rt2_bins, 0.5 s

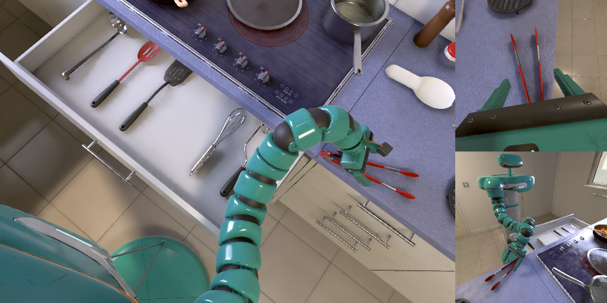R 723 -294 191, 20 -66 -72, -95 -30 1, 90. Camera 248 -109 1054, 29 15 -94, 61 -79 6

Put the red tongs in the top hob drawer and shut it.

0 130 119 114 131 129 128 47
